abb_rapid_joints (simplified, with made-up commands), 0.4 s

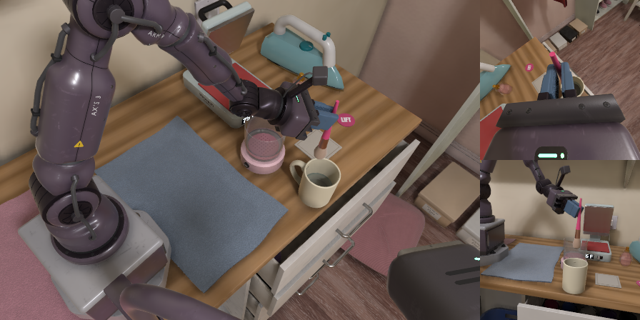R joints 13 21 -2 127 -144 37 -20, 439 -180 273, 72 -56 -40, -61 -79 0, 9. Camera -37 -370 792, 45 38 -81, 68 -73 3
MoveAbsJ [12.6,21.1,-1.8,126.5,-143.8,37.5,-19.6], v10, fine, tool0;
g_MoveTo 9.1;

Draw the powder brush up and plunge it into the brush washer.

MoveAbsJ [3.9,15.3,2.7,131.7,-136.2,39.4,-24.8], v300, fine, tool0;
g_MoveTo 1.3;
